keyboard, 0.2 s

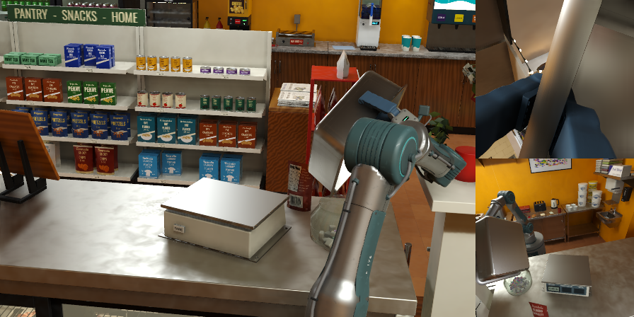R 307 368 1461, -68 -47 56, 10 69 71, 2. Camera 812, 1 34 94, 100 -2 0

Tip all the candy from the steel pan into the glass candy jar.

> a1 r1 x2
